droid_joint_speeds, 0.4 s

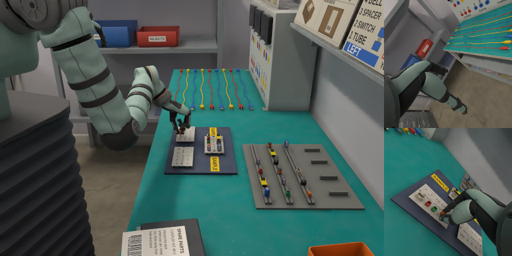R joints 9 16 -12 102 22 -123 124, 413 -320 39, 1 1 -100, 33 -94 -1, 0, tips 12 29 105, 14 44 106, 6 36 59. L joints 49 12 -21 96 53 -123 78, 554 83 255, 0 0 -100, -100 0 0, 81, tips 13 10 103, 18 -89 104, 3 -89 105. Torso joints 308. Base. Camera -493 -743 511, 84 35 -42, 38 -92 -2

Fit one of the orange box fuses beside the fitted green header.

[0.00, 0.00, -0.01, -0.02, -0.03, 0.04, 0.04, 1.00, 0.000, 0.000, 0.000, 0.000, 0.000, 0.000, 0.000, 0.000, 0.000, 0.00, 0.00, 0.00, 0.00, 0.00, 0.00, 0.00, 0.00, 0.000, 0.000, 0.000, 0.000, 0.000, 0.000, 0.000, 0.000, 0.000, 0.000, 0.000, 0.000, 0.000]
